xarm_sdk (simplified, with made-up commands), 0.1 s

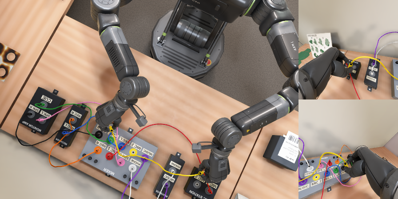R 725 -103 229, 34 16 -93, 73 -66 16, 0, tips 15 36 124, 16 58 126, 7 45 63, -10 43 57, -21 41 51. L 719 263 217, 33 -16 -93, -72 -68 -14, 1, tips 15 -36 124, 16 -60 126, 7 -45 65, -10 -42 58, -22 -41 52. Base. Camera 663 9 1150, -10 -4 -99, -45 89 1
right.set_servo_cartesian([725.4, -103.2, 229.3, 170.3, -19.9, 51.3])
right.set_gripper_position(4)
right.move_thumb(15.0, 36.3, 123.7)
right.move_index(15.7, 58.3, 125.6)
right.move_middle(6.7, 45.1, 63.1)
right.move_ring(-10.0, 43.0, 56.5)
right.move_little(-21.4, 41.3, 51.4)
left.set_servo_cartesian([718.6, 262.7, 217.3, -171.3, -19.8, -49.7])
left.set_gripper_position(7)
left.move_thumb(15.4, -36.5, 124.1)
left.move_index(15.5, -59.7, 125.6)
left.move_middle(6.6, -44.8, 64.7)
left.move_ring(-10.2, -42.3, 58.1)
left.move_little(-21.6, -41.0, 52.4)
base.move(0.0, 0.0, 0.0)

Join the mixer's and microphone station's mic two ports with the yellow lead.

right.set_servo_cartesian([757.0, -41.9, 208.7, 174.1, -33.8, 42.5])
right.move_thumb(16.0, 49.0, 119.1)
right.move_index(17.7, 44.7, 120.6)
right.move_middle(6.7, 45.3, 63.6)
right.move_ring(-10.1, 43.0, 55.7)
right.move_little(-21.4, 42.3, 50.4)
left.set_servo_cartesian([751.9, 290.9, 198.2, -175.6, -33.3, -41.8])
left.set_gripper_position(0)
left.move_thumb(16.4, -45.4, 121.1)
left.move_index(16.5, -50.7, 122.6)
left.move_middle(6.5, -44.8, 64.8)
left.move_ring(-10.2, -42.3, 57.1)
left.move_little(-21.2, -41.0, 52.4)
